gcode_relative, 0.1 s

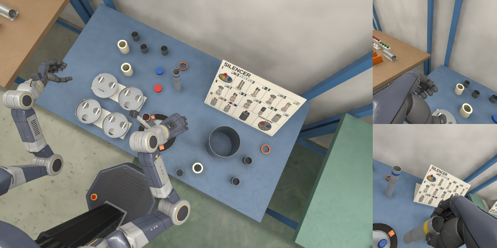R 553 -192 354, 1 1 -100, 92 -39 0, 28, tips 14 26 124, 21 70 125, 4 70 125, -12 64 122, -28 66 109. L 550 321 336, 53 -37 -77, -57 -82 0, 49, tips 15 -15 124, 21 -79 125, 4 -79 125, -13 -79 121, -28 -81 109. Base. Camera 432 -307 1260, 16 8 -98, 46 -89 1

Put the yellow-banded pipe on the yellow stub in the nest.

T1 G91 G1 X-9.3 Y14.5 Z-14.0 A0.0 B-0.1 C0.7 S13.3
